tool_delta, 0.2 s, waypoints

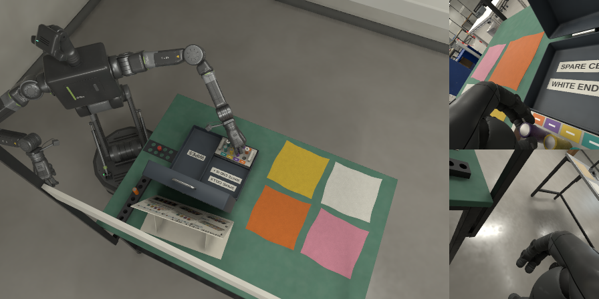R -842 1631 659, 0 100 0, 30 0 -96, 36, tips 15 21 124, 23 72 126, 6 73 126, -10 40 66, -22 39 59. L 44 1666 826, 15 99 -5, -43 11 89, 13, tips 15 -31 124, 24 -60 125, 6 -59 125, -10 -43 56, -22 -42 51. Base. Camera 2564, -1 90 45, 100 1 0

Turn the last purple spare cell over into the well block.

R500500500500500500501t500500500i500501500r500500500l500500500 L499499501498503500487t502486496i498509497m500506497r500500500l500500500 B500500500
